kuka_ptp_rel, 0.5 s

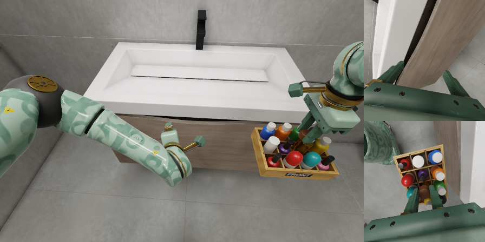R joints 77 66 -63 116 125 -124 3, 453 -334 899, -1 -2 -100, 100 -6 -1, 26. L joints 95 7 -127 105 54 -101 79, 523 33 767, 78 6 -62, -60 -20 -77, 100. Torso joints 244. Base. Head 0 50. Camera 185 -1 1273, 64 0 -77, 0 -100 0

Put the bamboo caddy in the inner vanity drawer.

R: PTP_REL {A1 -0.12, A2 -0.01, A3 0.00, A4 0.00, A5 -0.13, A6 0.09, A7 -0.05}
R: GRIP(0.0)
L: PTP_REL {A1 -12.28, A2 -6.64, A3 0.78, A4 -19.72, A5 -20.46, A6 9.42, A7 -16.48}
